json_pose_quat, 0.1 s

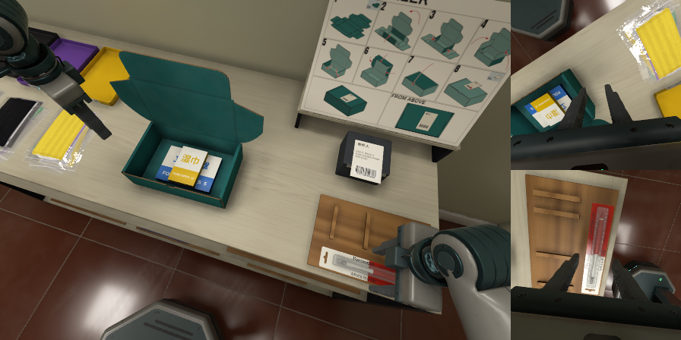R 557 -525 59, 0 0 -100, -100 1 0, 70. L 667 188 152, 0 0 -100, 37 93 0, 39. Base. Camera 446 -273 629, 42 12 -90, 29 -96 0
{"right": {"position": [0.557, -0.525, 0.059], "rotation": [0.000, 0.705, -0.709, -0.001], "gripper": 0.070}, "left": {"position": [0.667, 0.188, 0.152], "rotation": [0.002, -0.186, -0.982, -0.001], "gripper": 0.039}, "base": [0.000, 0.000, 0.000]}

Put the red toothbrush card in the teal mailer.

{"right": {"gripper": 0.067}, "left": {"position": [0.667, 0.188, 0.153]}}
